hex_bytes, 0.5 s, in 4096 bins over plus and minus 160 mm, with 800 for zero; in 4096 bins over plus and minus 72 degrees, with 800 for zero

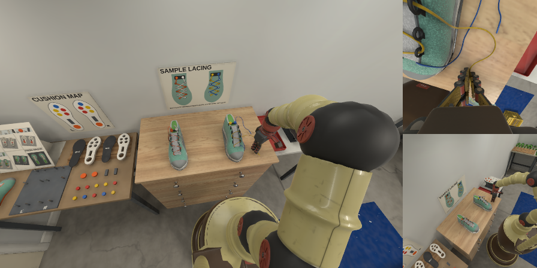R 315 746 425, 0 100 1, 85 -1 53, 2. Camera 1729, 0 82 58, 100 0 0

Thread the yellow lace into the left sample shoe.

95D7C15AD77A879BE6FFF
